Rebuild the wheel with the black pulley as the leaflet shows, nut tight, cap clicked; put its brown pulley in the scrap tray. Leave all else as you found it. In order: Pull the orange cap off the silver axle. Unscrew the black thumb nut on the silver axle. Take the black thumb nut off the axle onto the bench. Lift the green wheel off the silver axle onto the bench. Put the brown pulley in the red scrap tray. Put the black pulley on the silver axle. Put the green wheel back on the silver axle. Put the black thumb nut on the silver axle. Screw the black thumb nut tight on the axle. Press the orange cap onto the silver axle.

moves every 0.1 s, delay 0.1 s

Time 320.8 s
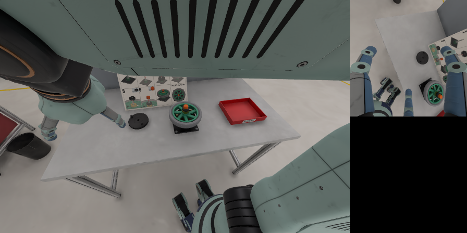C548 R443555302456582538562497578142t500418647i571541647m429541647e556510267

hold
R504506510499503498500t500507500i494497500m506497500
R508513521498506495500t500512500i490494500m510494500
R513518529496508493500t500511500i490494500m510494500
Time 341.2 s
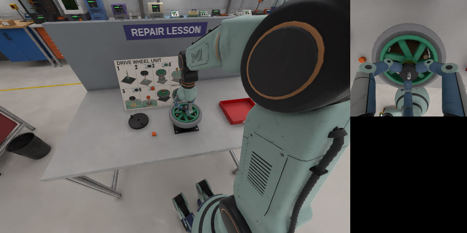C548 R511611362500600500599500488029t500477632i519512632m479510632e533515285

R501499500500442500500
R500499501500440500500
R500499501499441500500
R500499501499442500500i481486485m522491485
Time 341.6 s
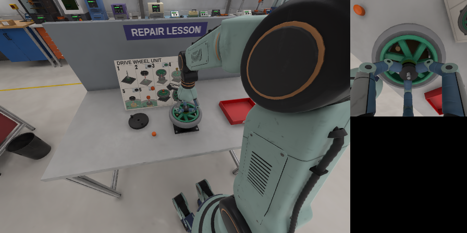C548 R511611362500600500572500570029t500477632i519512632m479510632e533515285

R500499501500442501500
R500499501500441501500
R500499501500441500500
R500499501500442500500
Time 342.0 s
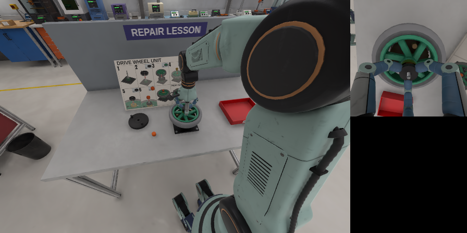C548 R511611362500600500491500600029t500477632i519512632m480510632e533515285

R500499501500442500500
R500499501500440500500
R499499501500441500500
R499499501500441500500
